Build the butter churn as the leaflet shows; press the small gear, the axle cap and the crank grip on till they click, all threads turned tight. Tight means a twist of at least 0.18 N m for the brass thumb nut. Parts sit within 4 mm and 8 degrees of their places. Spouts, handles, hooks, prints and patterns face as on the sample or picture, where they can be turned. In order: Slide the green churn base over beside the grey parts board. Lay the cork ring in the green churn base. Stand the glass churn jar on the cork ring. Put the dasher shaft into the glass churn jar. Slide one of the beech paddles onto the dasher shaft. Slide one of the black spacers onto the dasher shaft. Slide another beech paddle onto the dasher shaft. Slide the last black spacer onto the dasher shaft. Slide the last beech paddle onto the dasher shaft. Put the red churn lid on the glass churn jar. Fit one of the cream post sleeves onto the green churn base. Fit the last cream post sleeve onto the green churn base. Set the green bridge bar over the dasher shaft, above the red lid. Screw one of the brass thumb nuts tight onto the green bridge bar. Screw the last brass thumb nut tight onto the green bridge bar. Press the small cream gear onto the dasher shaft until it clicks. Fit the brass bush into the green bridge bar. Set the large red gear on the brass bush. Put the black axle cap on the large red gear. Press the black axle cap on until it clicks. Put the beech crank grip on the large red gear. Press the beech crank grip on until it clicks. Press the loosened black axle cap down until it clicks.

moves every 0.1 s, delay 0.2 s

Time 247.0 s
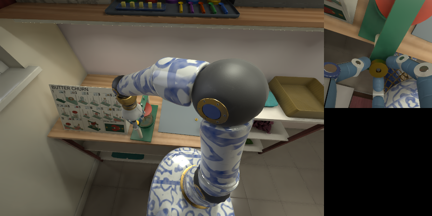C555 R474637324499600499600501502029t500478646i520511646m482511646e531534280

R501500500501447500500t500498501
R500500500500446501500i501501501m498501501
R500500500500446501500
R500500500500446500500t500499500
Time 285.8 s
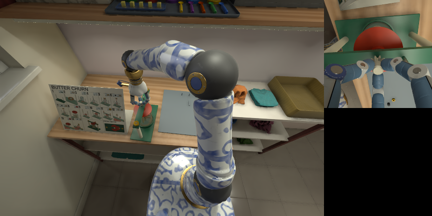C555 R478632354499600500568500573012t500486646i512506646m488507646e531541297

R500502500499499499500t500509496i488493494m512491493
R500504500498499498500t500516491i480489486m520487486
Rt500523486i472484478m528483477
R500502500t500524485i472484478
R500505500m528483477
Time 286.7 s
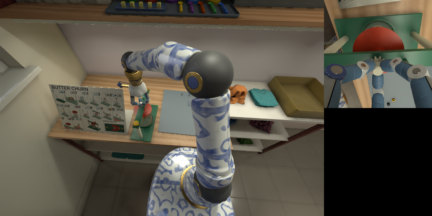C555 R478634355501600499567500574010t500487645i511506645m488507645e529542300

R500515501
hold
hold
R500511500
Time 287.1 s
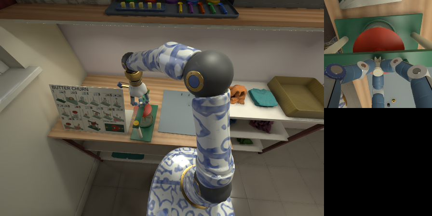C555 R478635355500600499567501574010t500487645i510506644m488507645e530543301

R500507500
R500503500
R500500500t500517491i478487485m523487485
R500500500t500506497i492495496m508495496
R500500500t500500499i500500499m500500499
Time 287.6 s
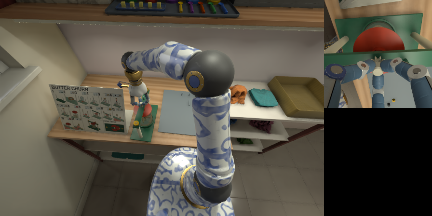C555 R478634354501600498567501574010t500487645i511506645m488507645e530542300

Rt500499499i501500499m500500499
Rt500499499i501501499m499501499
Rt500498500i501501500m499501500
Rt500494500i505503500m495503500
Rt500492501i508504501m492504501
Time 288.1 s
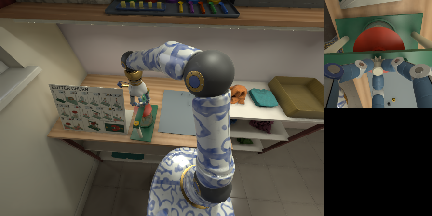C555 R478634354501600498567501574016t500484645i513508645m486508645e531542300

hold
Rt500496501i505503501m496502501
Rt500498501
Ri501501501
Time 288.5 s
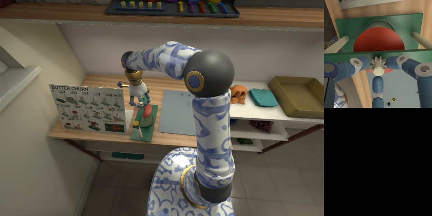C555 R478634354501600498567501574033t500475646i521512646m478512646e531542300

Ri501500501
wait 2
R501495500
R501491500
R501489500
R500490501
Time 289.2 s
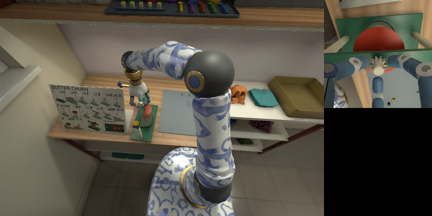C555 R478632354501600498567501574034t500475646i522512647m478512646e531542299

R500494500
hold
hold
hold
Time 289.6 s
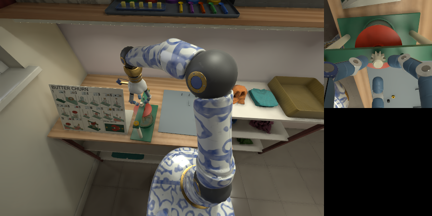C555 R478629354501600498567501574034t500475646i522512647m478512646e531541298

Rt500497501i502502501m497502501
Rt500483505i514508504m486508505
Rt500465505i531518504m468518505
Rt500456500i541524500m459524500
Rt500463495i535520495m465520495
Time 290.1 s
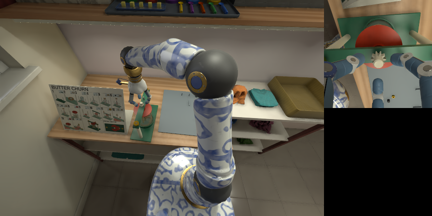C555 R478629354501600498567501574085t500448652i543525652m456525652e531541298

Rt500476495i521512495
Ri509505497
Rt500496499
hold
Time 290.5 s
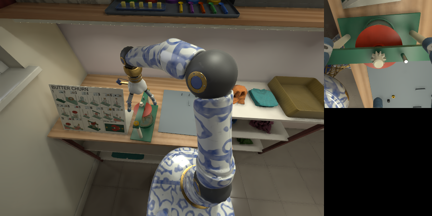C555 R478629354501600498567501574142t500417647i571541647m430540647e531541298

R504501500t500507500i496497500m505497500
R511502500t500513500i491495500m510495500
R520504500500502500500t500512500i491495500m510494500
R528507500500505500500t500509499i491495499m509495499
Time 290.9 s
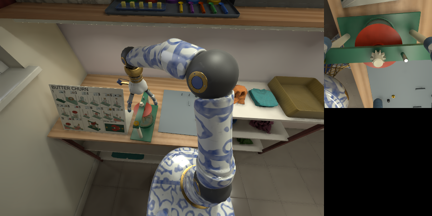C555 R482630354501600498568501574130t500427647i564537647m437536647e532541298

R533508501500509500500t500506499i491495499m510495499
R536510501500513500500t500505500i491495500m510494500
R536512500500516500500t500505500i490494500m511494500
R535513500501519500500t500507500i490494500m511493500
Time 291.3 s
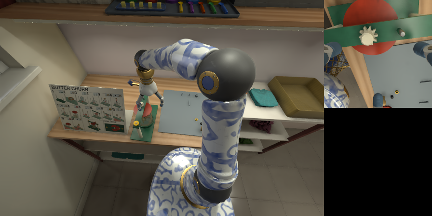C555 R495634354500600498577501564109t500435646i554531647m447531646e537538294

R535515501501521500500t500508500i490494500m511494500
R535516501500522500500t500508500i490494499m511494496
R534517501500523499500t500508500i490494495m510494492
R533519501500523499500t500509500i489494491m510494488
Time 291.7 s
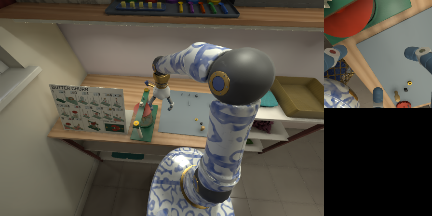C555 R512641355499600499594501533080t500445647i540523646m463522644e541536291

R532519500500523500500t500509500i489494487m510494490
R532519501501523500500t500511495i490494491m510494494
R532520501501522499500t500512491i491495495m509495498
R532520501501521499500t500511488i492496499m505497500
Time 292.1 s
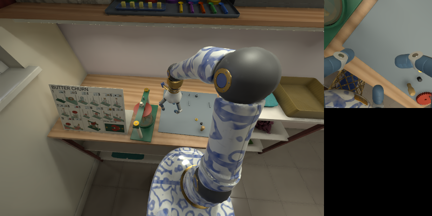C555 R527650355499600500600501498050t500459644i526515633m476514633e543537292

R532520501501521499500t500512491m503498500
R532520501500521500500t500509495i497498500m502499500
R532520501500520500500t500507498
R533520501501518499500t500505500
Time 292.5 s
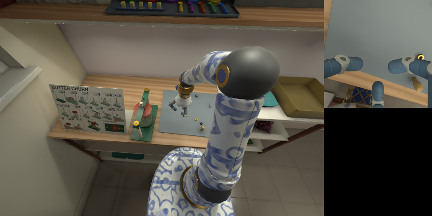C555 R541659355499600500594501466033t500473633i520512633m480512633e546539297

R532520500501517499500t500494502i497498499m503498499e512507512
R532520500500515499500t500503500i500500499m500500499
R532519501500513500500i501500500m499500500
R530518501500510500500i501501500
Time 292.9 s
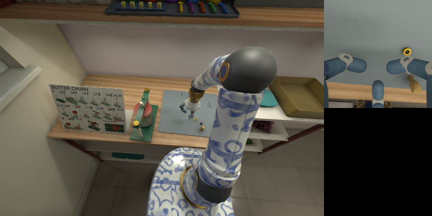C555 R554667355500600500584500445031t500472634i518511632m482511632e551542302

R525515500501506499500
R518511500501503499500
R511507500
hold
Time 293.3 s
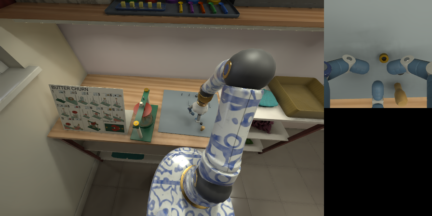C555 R566675355500600501577500436029t500478633i519511632m480511633e556546307

R501500501500500500500
hold
hold
R499510499
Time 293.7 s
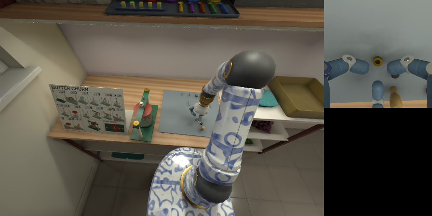C555 R567675356500600501577500436029t500478633i519511632m480511633e557546308

R499520499
R500520500
R500515500
R500508500
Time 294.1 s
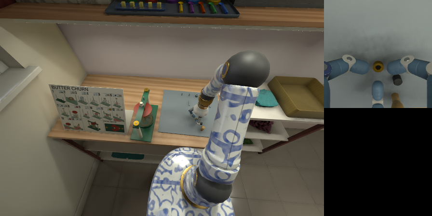C555 R566682355500600500577500436029t500478633i519511632m480511633e557550312

hold
hold
R500500499t500502500i498499500m503499500
Rt500505500i496498500m504498500
Ri496498500m504498500
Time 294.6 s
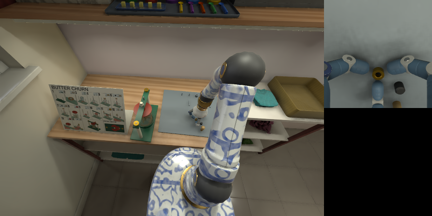C555 R566684355500600501577500436029t500478633i519511632m480511633e557551314

Rt500504500i496497500m504498500
Rt500504500i496497500m504498500
Ri496497500m504498500
Rt500504500i496498500m504497500
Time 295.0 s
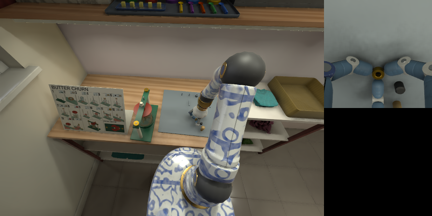C555 R566684355500600501577500436018t500483633i515509632m485509633e557551314

Rt500500499i499500499m501499499
Rt500502498i497498497m503498497
Rt500503497i496497496m504498496
R500499500m505498497
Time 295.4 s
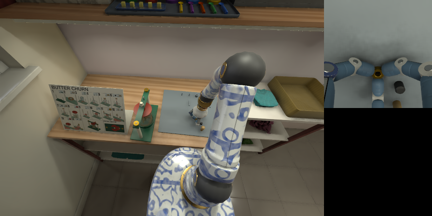C555 R566684355500600501577500436014t500485633i513507633m487507633e557551314

R500496500i496498498m504498498
R500492500t500503499
R500486500
R500484500
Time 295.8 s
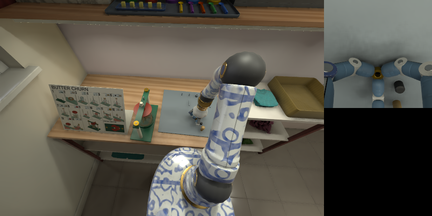C555 R566682355500600501577500436012t500486632i512507632m488507632e557550312

R500489500
hold
hold
hold
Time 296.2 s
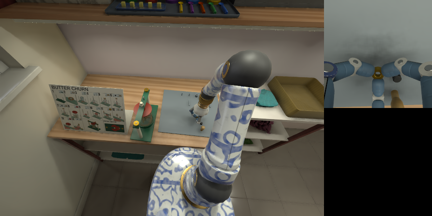C555 R566677355500600501577500436012t500486632i512507632m488507632e556547309

R491494500
R480486501500499500500
R468478501500497500500
R460474502500495500500
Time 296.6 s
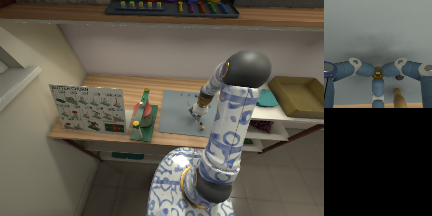C555 R562675356500600501577500437012t500486632i512507632m488507632e554546307

R456471503500492500500
R455470503500489500500
R456471503500486500500
R456471503500483501500e493493486
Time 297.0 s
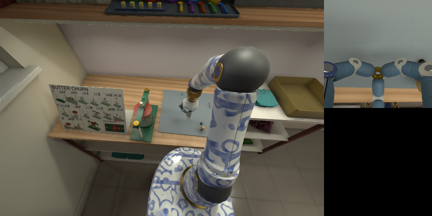C555 R541660357501600502586500449012t500486632i512507632m488507632e545540299

R456471503500482501500e495495488
R456471503500481501500
R455471503500481501500
R454472504500481501500
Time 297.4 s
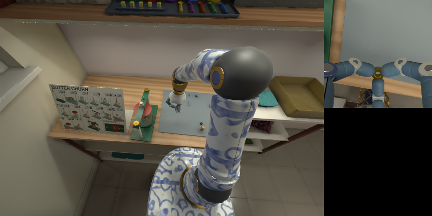C555 R521647359500600502597501475012t500486632i512507632m488507632e541537294

R454474505500484501500
R454476506500487501500t500503498i497497498m503497498
R453480508500490501500
R453484509500493500500
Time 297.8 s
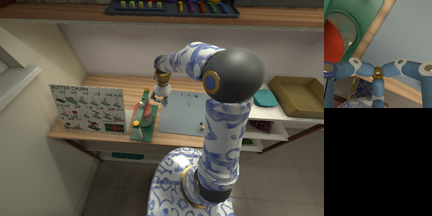C555 R502637361499600502600501496012t500486632i512507632m488507632e536538294

R461490507
R471496505500499501500
R485498502
hold
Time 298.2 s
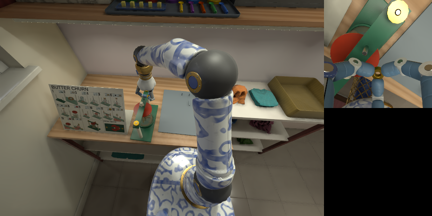C555 R485632364499600501600501503012t500486632i513507632m488507632e530542299

hold
hold
R495504504501500501500
R490507507502500501500
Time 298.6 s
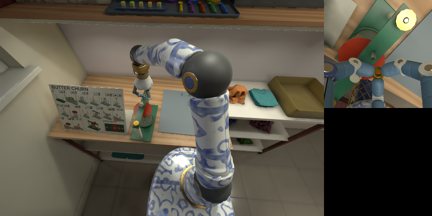C555 R484632364498600502600502503012t500486632i513507632m488507632e529542299

R492507505
R496507502
R499507501
R500507500
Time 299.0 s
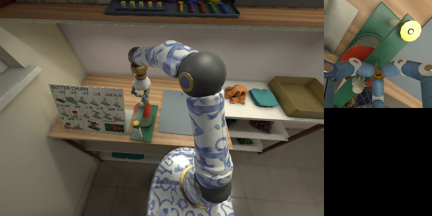C555 R481635366497600503600503503012t500486632i513507632m488507632e527544302

R500504500
hold
hold
R501505500
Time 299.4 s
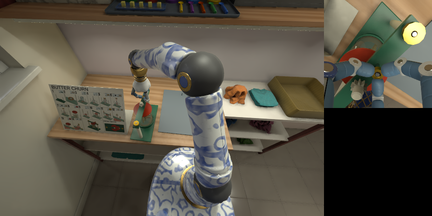C555 R480637366497600503600503503012t500486632i513506632m488507632e527545302

R501511500
R500511501
R500508501i497498499m502498499
Rt500501500i499499500m501499500
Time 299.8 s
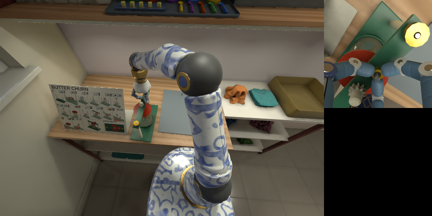C555 R481641366497600503600503503012t500486632i512506632m487507632e527545303

Rt500499500i501500500m500501500
Rt500498500i502501500m499501500
Rt500498499m498501499
Rt500498500i503501500m498501500
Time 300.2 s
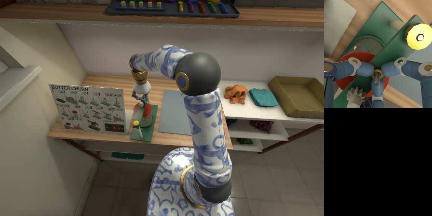C555 R481642366497600503600503503015t500484633i513507632m486507632e527546304

Rt500495500i505503500m495503500
Rt500495500i505503500
R500500500500499500500t500496500m495503501
Ri502502500m497502501
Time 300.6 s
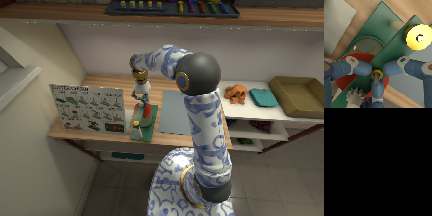C555 R481642366497600503600503503024t500479632i518509632m483510632e527546304

Rm498502501
hold
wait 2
R500493499
R500486498
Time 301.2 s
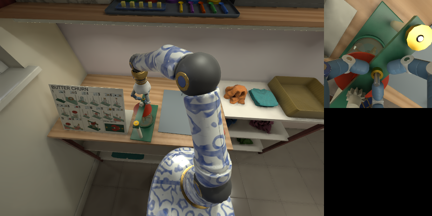C555 R481642366497600503600503504029t500477633i520511632m481511632e527546304

R500483498
R500485499m501500500
R500491500
hold
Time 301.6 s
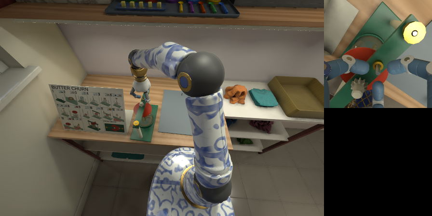C555 R481635366497600504600503504030t500477633i520511632m480512633e527544301

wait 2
Rt500498502i502501502m498501502
Rt500486511i513507511m487507511
Rt500468515i531518516m468518516
Rt500450511i543525511m456525511
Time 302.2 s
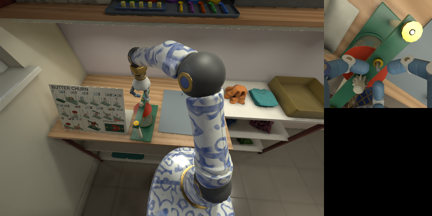C555 R481634366497600503600503504038t500473637i523513637m477514637e527544301

Rt500461504i537522503m462521503
Rt500474498i522513498m478512497
hold
hold
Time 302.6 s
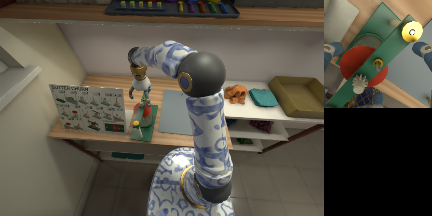C555 R481634366497600503600503504135t500426649i566538648m433538649e527544301

hold
R512495498t500510500i496497500m505498500
R526491497t500513500i491495500m510495500
R539488494500498500500t500511499i491495499m510494500
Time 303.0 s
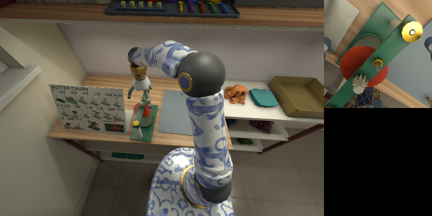C555 R481634366497600503600503504142t500419647i570541647m429540646e529543300

R547489492500496500500t500507499i492495499m510494499
R551496489499496499500t500505500i491495500m510494500
R552505487499496499500t500505500i490494500m510494500
R549512486499496499500t500505500i490494500m509495500
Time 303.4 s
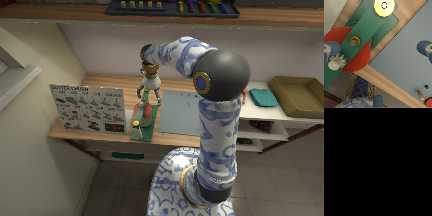C555 R502630362497600503600503509114t500434646i557533647m444532646e537537292

R549516485499496499500t500506500i496498500m504497500
R548518485499496499500t500507500i496498500m503498500
R547520485499496499500t500500501i498499500m502499500
R547520485499497499500t500500501i493496500m508496500
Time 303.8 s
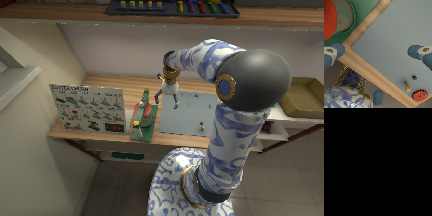C555 R524637355497600502599502515097t500442647i549528647m452527647e543534285

R547520485499497499500t500500499i499499500m501500500
R548521486500497499500t500505499
R547521486500497499500t500503500i498499500m500499500
R547520486t500505500i493496499m506496499
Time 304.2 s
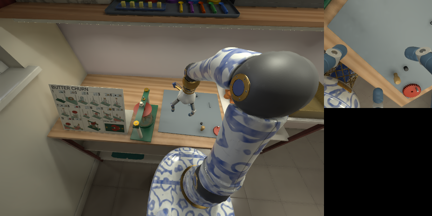C555 R543645349498600502598502519091t500442647i545526647m456526647e548533283

R548521486500498499500t500501500i499500500m500500501e516502506
R547521485499497498500t500501500i503502500m497502500e518504508
R547522485
R547522487500499499500
